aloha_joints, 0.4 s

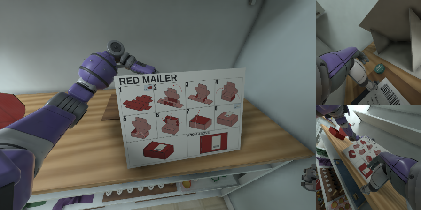R joints 25 46 35 126 116 -88 -42, 351 -241 127, 16 47 -87, 27 83 50, 67, tips 15 6 124, 21 88 126, 4 88 125, -13 88 121. L joints 87 46 -24 74 102 -90 -55, 573 255 123, 8 -28 -96, -28 92 -29, 77, tips 15 0 124, 21 -93 125, 4 -93 125, -13 -93 122. Torso joints 365. Base. Head 26 40. Camera 182 37 394, 69 33 -64, 43 -90 0
[1.511, 0.806, -0.420, 1.298, 1.777, -1.577, -0.968, 0.81, 0.015, 0.000, 0.124, 0.021, -0.093, 0.125, 0.004, -0.093, 0.125, -0.013, -0.093, 0.122, 0.438, 0.806, 0.610, 2.200, 2.024, -1.530, -0.737, 0.69, 0.015, 0.006, 0.124, 0.021, 0.088, 0.126, 0.004, 0.088, 0.125, -0.013, 0.088, 0.121, 0.365, 0.000, 0.000, 0.000, 0.449, 0.699]

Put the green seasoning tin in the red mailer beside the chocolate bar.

[1.591, 0.667, -0.496, 1.230, 1.684, -1.542, -0.948, 0.81, 0.015, 0.000, 0.124, 0.021, -0.093, 0.125, 0.004, -0.093, 0.125, -0.013, -0.093, 0.122, 0.437, 0.805, 0.611, 2.202, 2.024, -1.530, -0.736, 0.69, 0.015, 0.006, 0.124, 0.021, 0.088, 0.126, 0.004, 0.088, 0.125, -0.013, 0.088, 0.121, 0.365, 0.000, 0.000, 0.000, 0.449, 0.699]
